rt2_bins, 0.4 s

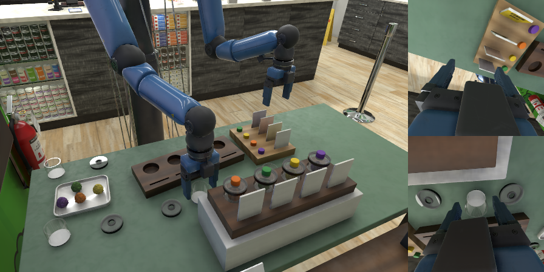R 593 -137 903, 0 0 -100, -6 -100 0, 74. L 455 296 1012, 0 0 -100, 0 -100 0, 94. Base. Camera 1057 -446 1466, -68 47 -56, 56 83 1

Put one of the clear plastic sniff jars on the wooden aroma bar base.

0 128 128 128 128 128 128 163 128 128 128 128 128 128 0 128 128 128
